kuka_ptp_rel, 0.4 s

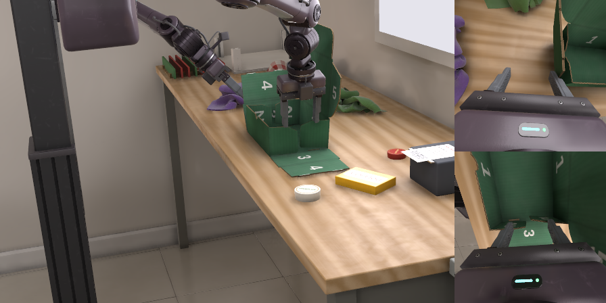R joints 84 44 -106 91 -60 3 49, 502 -165 89, 3 23 -97, 100 -3 2, 70. L joints 20 67 -64 128 -7 -52 87, 434 174 95, 65 -13 -75, -7 -99 11, 78. Torso joints 839. Base. Camera -52 -1795 585, 20 93 -31, 97 -24 -7

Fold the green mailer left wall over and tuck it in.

R: PTP_REL {A1 0.10, A2 -0.32, A3 -0.02, A4 -0.43, A5 -0.76, A6 0.70, A7 0.03}
R: GRIP(65.6)
L: PTP_REL {A1 4.03, A2 -2.11, A3 3.20, A4 -1.66, A5 -16.59, A6 7.21, A7 14.52}
L: GRIP(109.7)
